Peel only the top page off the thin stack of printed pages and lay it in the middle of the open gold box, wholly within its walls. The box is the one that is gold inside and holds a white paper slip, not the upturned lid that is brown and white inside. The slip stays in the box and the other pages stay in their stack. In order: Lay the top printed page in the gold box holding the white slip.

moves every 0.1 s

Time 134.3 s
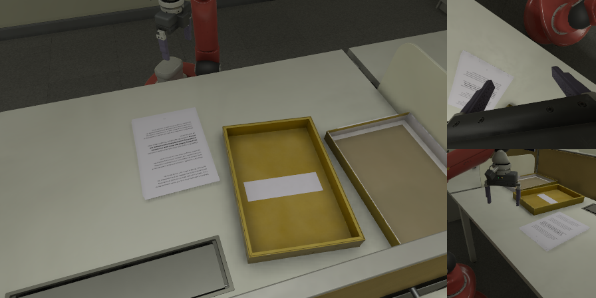C552 R466649465500600500548500588110e482634538

hold
R500501499499501500500
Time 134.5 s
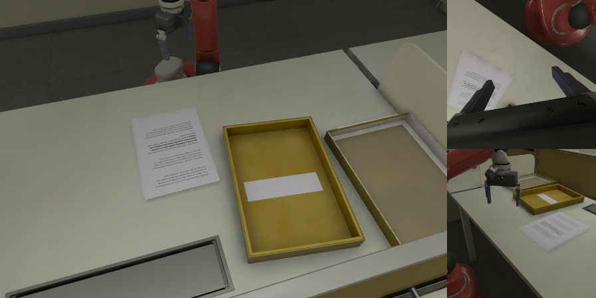C552 R466649465500600500548500588110e482634538

R499503496499502499490
R498506492497505497500
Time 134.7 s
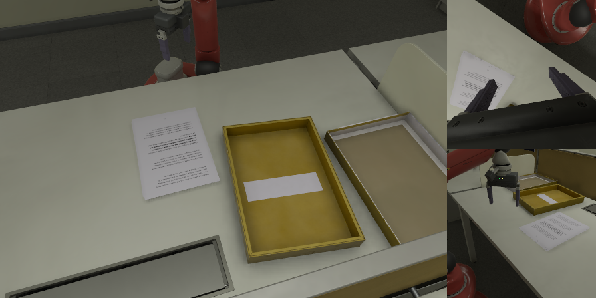C552 R466650463501600499550501587100e482634538

R497510487495509496491
R495512484494512495500
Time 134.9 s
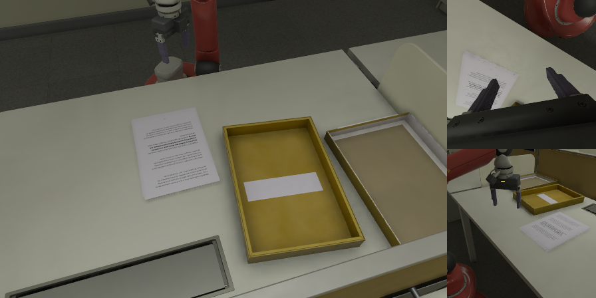C552 R465652461503600495554502584091e482634538

R495514482493513494491
R495516480492514494500
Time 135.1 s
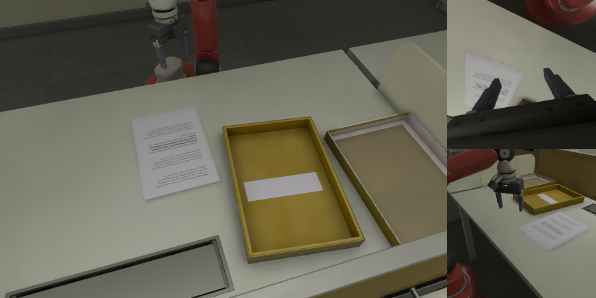C552 R464656456508599488564504576082e482634539

R495515480492514494491
R494515480493514494500
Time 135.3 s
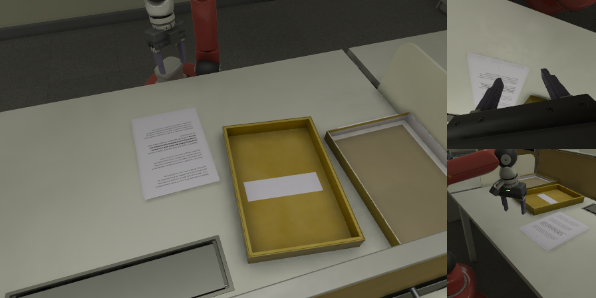C552 R462659452511598482572505569073e482634539

R494515480492514494491
R494515480492513494500
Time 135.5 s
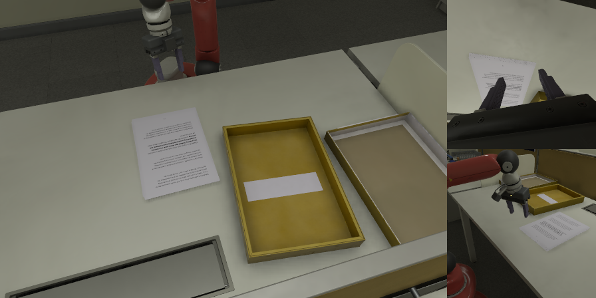C552 R461663448513596475579505561063e482634539

R494515480492513494491
R493515480492514494500
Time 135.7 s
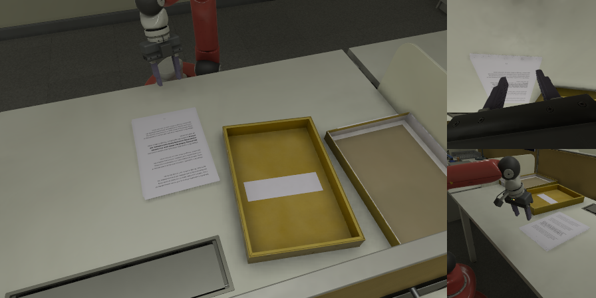C552 R460666443514594468585505552054e482634540

R494515480492514494492
R493517479492514494500
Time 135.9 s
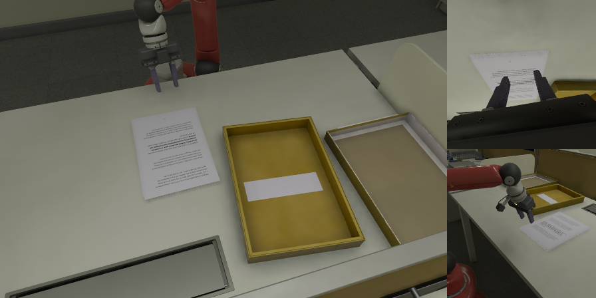C552 R458669439515591462590503543046e482634540

R493522478493513494497
R493528479494511495500
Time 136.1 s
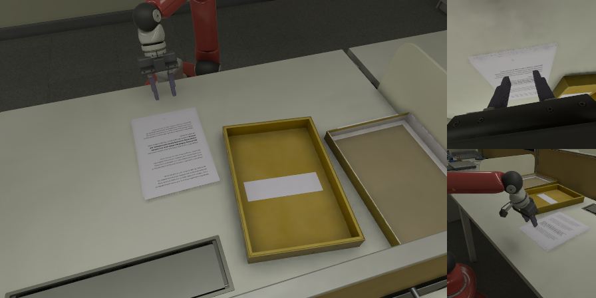C552 R457675434515588456594501534043e481634540

R493533482496507497500
R495530487498504499500
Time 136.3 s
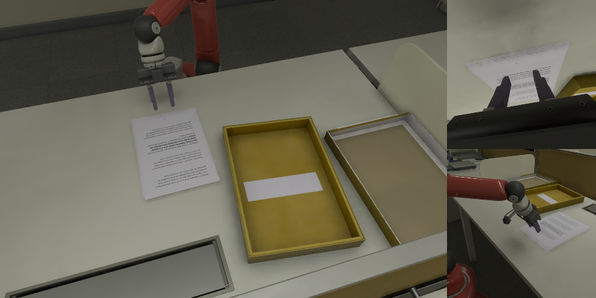C552 R455682430515587453596500530043e481634538

R497521492
R499511497499500500500
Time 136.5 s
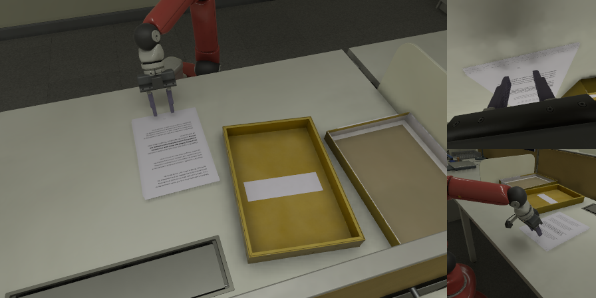C552 R455685429514587453596500529043e481634537

hold
hold
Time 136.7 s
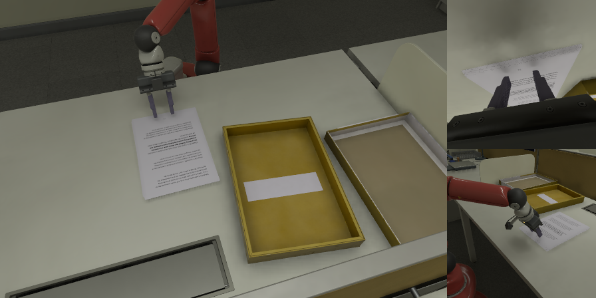C552 R454686429514587452596500529043e481634537

R501499500
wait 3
R500501500
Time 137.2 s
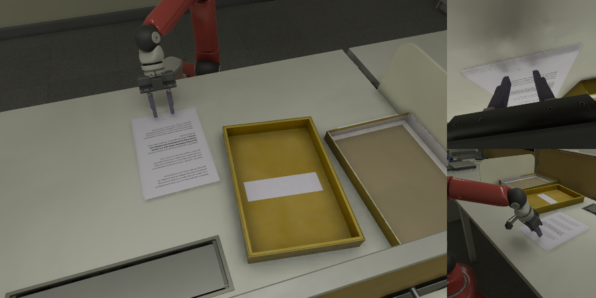C552 R454686429514587452596500529043e481634537

R500503500
R500504499
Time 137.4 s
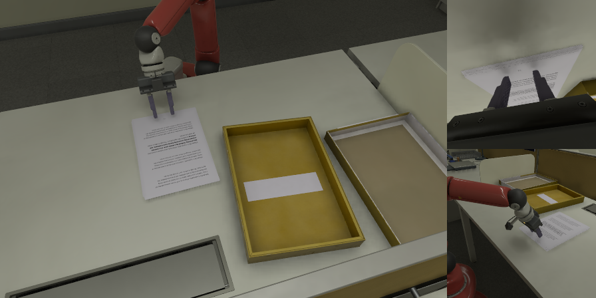C552 R454687429514587452596500529043e481634537

R500504499500501500500
R500505500
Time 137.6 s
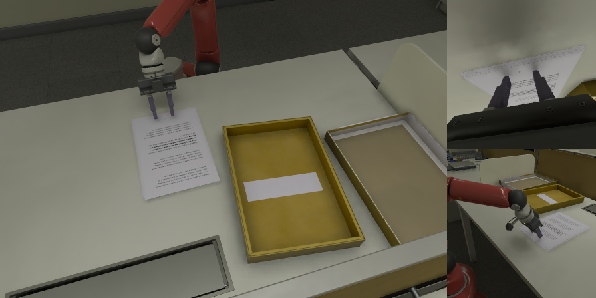C552 R454688428514587452596500528043e481634536

R501506501
R501506500
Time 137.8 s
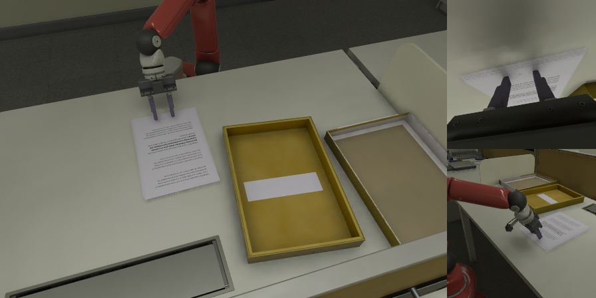C552 R454690429514587452596500528043e481634537

R500505500
R500505500
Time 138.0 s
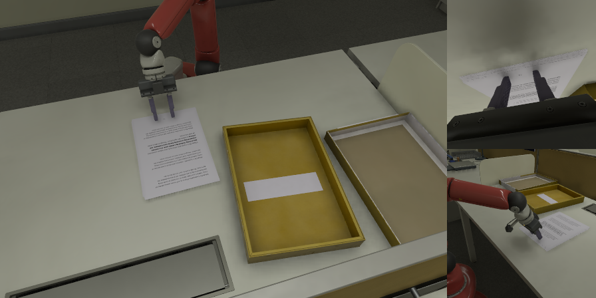C552 R454690429514586452596500528043e481634537

R500507500
R500500500
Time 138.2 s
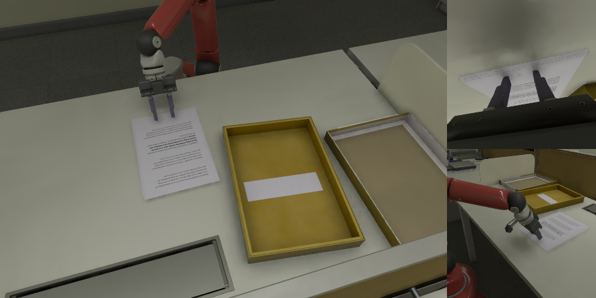C552 R454690429514586451596500528043e481634537

hold
hold
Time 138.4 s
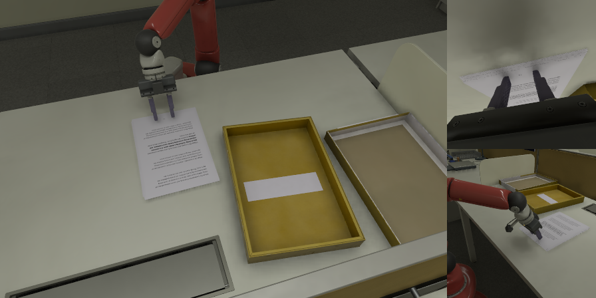C552 R454690429514587452596500528043e481634537

hold
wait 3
R501502500500500500490
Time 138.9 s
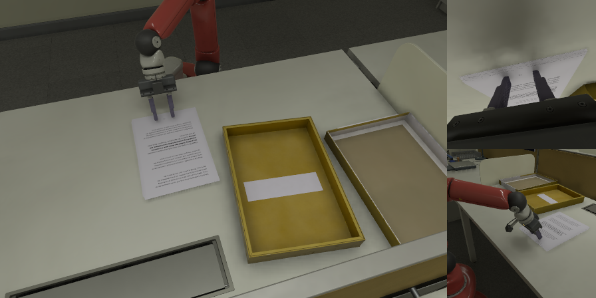C552 R454690429514587452596500528043e481634537

R501502500500500500490
R500502500500500500490
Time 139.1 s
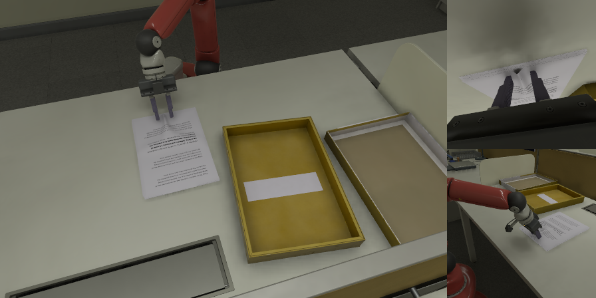C552 R454690429514586452596500528034e481634537

R500502500500500500490
R500502500501500500490
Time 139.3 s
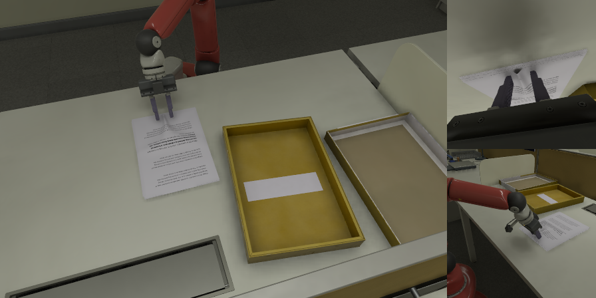C552 R454690429514586451596500528034e481634537

R500502499501500500490
R500502499500500500490
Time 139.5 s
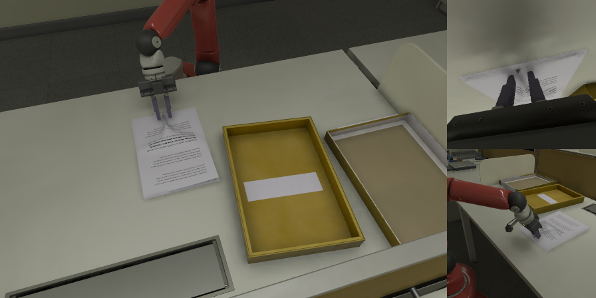C552 R454690429514587452596500528019e481634536

R501502500500500500490
hold
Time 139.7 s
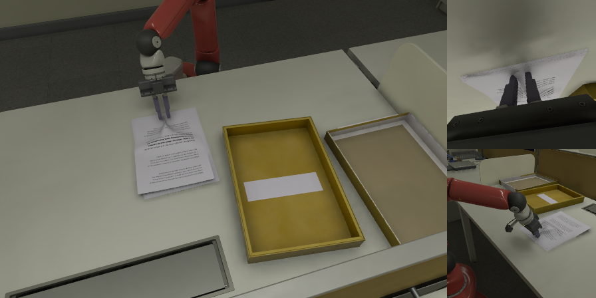C552 R454690429514586452596500528015e481634537

R500502500501500500497
hold
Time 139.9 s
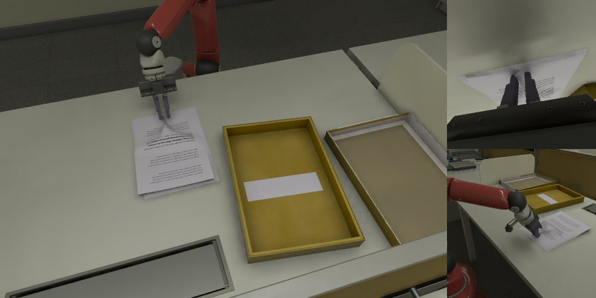C552 R454690429514587452596500528013e481634537

hold
R500501500500500500493
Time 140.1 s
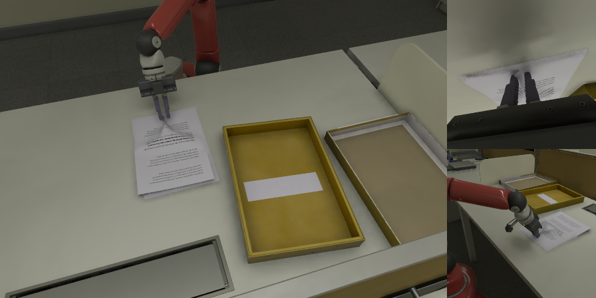C552 R454690429514587452596500528007e481634536

R500500500500500500493
R501498500
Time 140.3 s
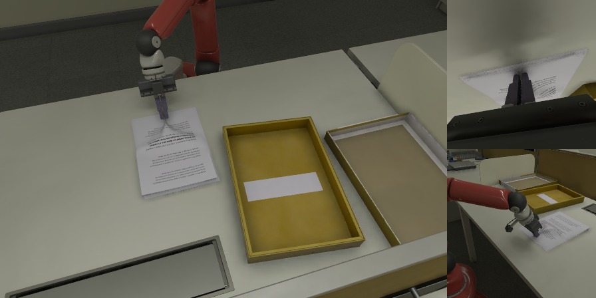C552 R454690429514587452596500528003e481634536

R501493499499500500495
R501488499498500500500
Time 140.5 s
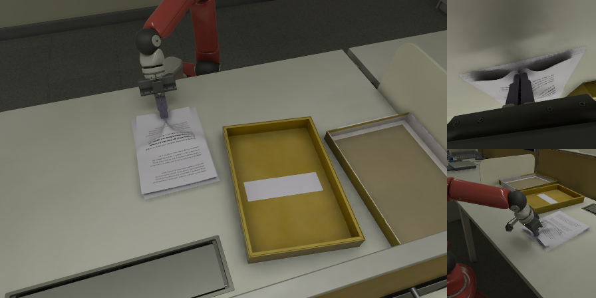C552 R454688428514586451596500528002e481634537

R500478500496500499500
R501467499494500498500
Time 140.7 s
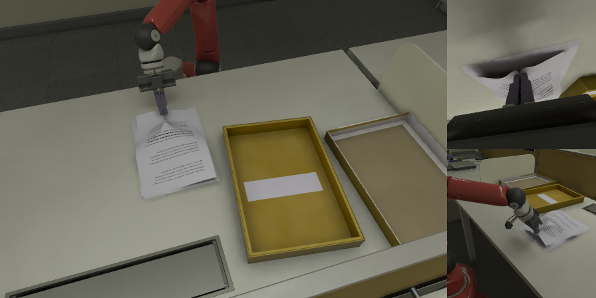C552 R454683428515584448596500528002e481634538

R501457498492500498500
R502453498492500497500
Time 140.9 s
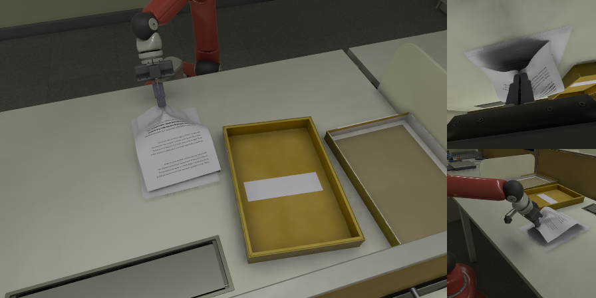C552 R455673428517581443596500528002e481634539

R503454498491500497500
R504459498492499498500
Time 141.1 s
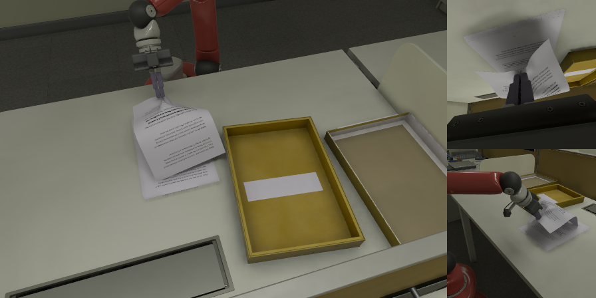C552 R455664427518577439596500528002e481634541

R504468498494499498500
R503479498496500499500
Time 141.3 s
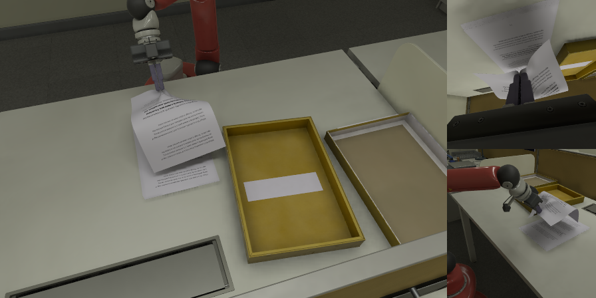C552 R456657427520574436596500529002e481634541

R502490498
R501497499499500500500
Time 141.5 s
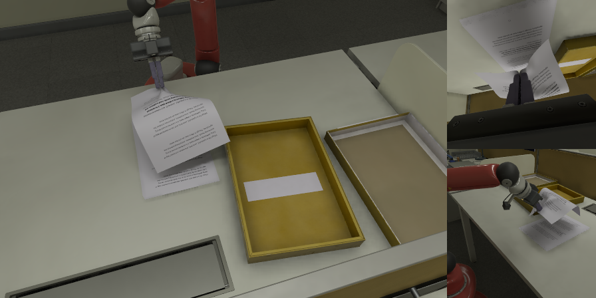C552 R456656427519574435596500529002e481634541

R501500500
hold
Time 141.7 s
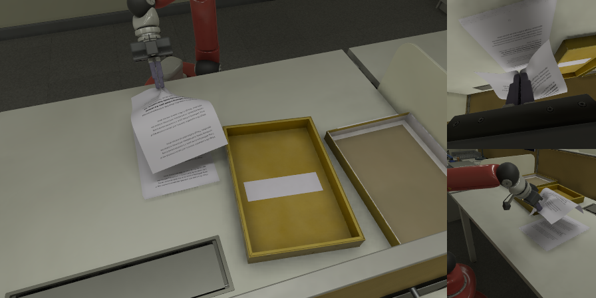C552 R456656427520573435596500529002e481634541

hold
R500500500
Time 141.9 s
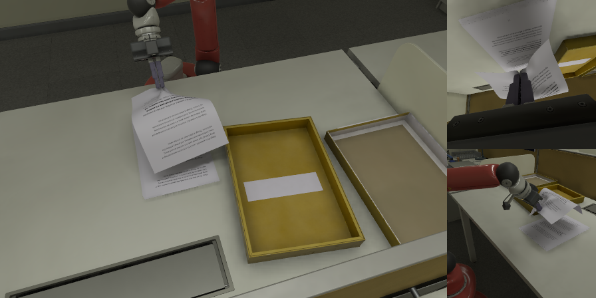C552 R457656427520573435596500529002e481634541

R501500500
R506500498
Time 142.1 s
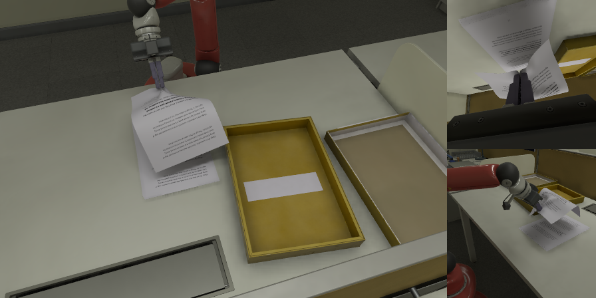C552 R457656427520573435596500529002e481634541

R514500495500501500500
R528500491499502500500
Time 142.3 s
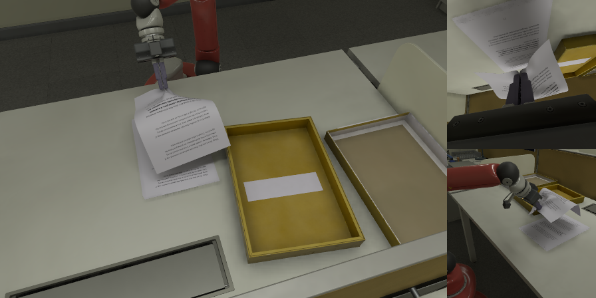C552 R460656425519573435596500528002e481634542

R540500487499503500500
R548500485500504500500
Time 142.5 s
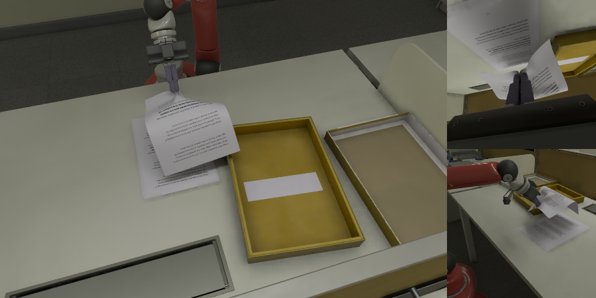C552 R467656423518573434597500526002e482634543

R551500483500504500500
R552500483499503500500
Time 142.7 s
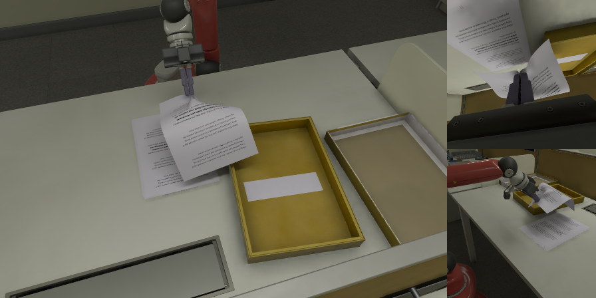C552 R481656418515573433597500523002e483634542

R552500483499503500500
R552500483499503500500
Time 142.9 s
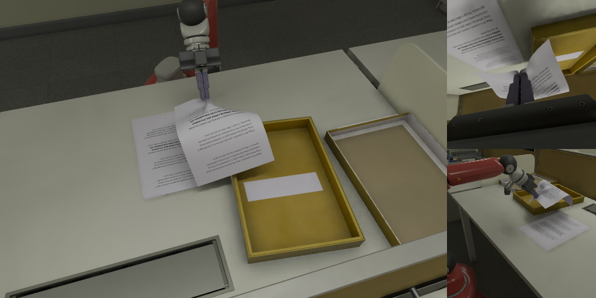C552 R492656415514573433598500520002e483634540

R552500483499504500500
R552500483500504499500
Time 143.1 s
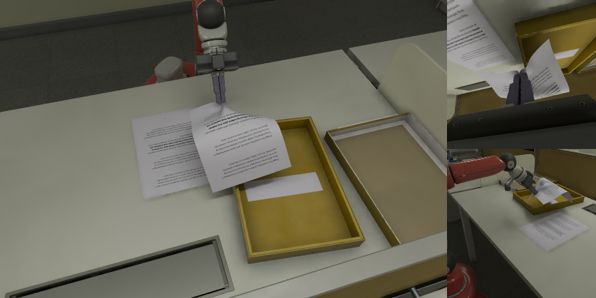C552 R503656411512572432598501517002e484634536

R552500483500503499500
R551500483499503500500
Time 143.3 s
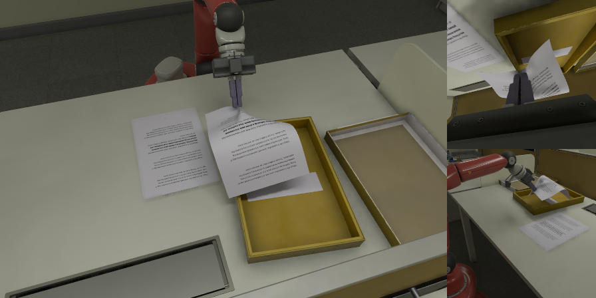C552 R515657407511573432599500515002e486635530

R552501483499504500500
R551505484500504500500
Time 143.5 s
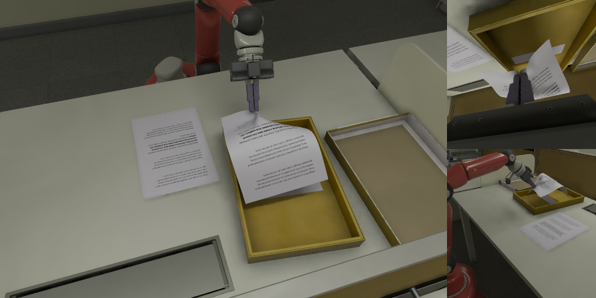C552 R523657404509572431599500513002e489636524

R546513485501503500500
R532527489503502500500
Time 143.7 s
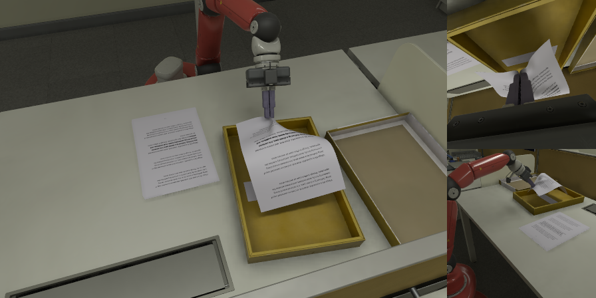C552 R535661400507573432599500510002e492638517

R517541494505501500500e504505483
R506544498507499500500
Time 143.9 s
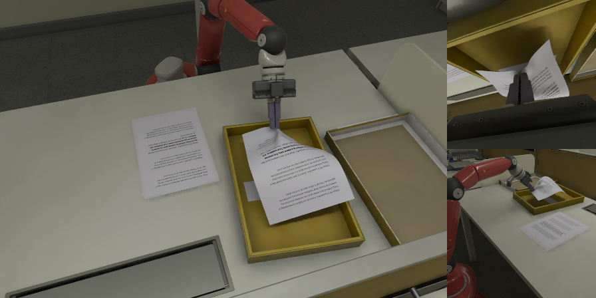C552 R538668399506575435600500510002e493639513

R500541499509497501500
R500534501509496501500
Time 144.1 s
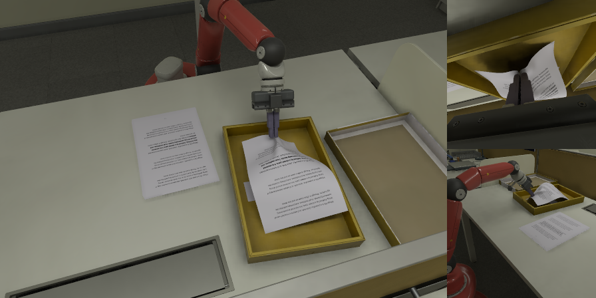C552 R538679399507581441599500512002e493639511

R499527501508497501500
R499518502507497501500
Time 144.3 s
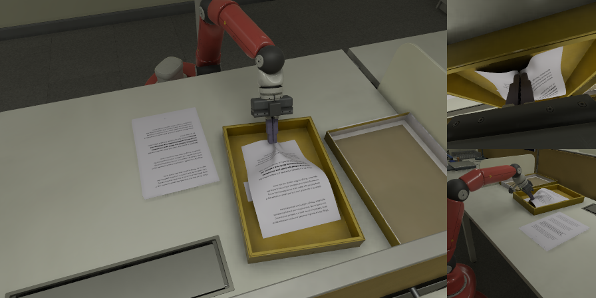C552 R538685399508584446599500514002e493640509

R500513502506497501500
R500508501504498500500
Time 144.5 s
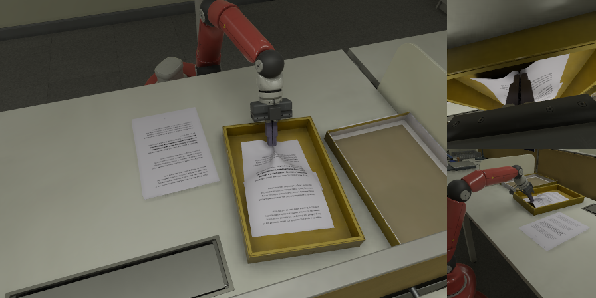C552 R538687399508586450599500517002e493641507

R499504501502499500500
R499502501
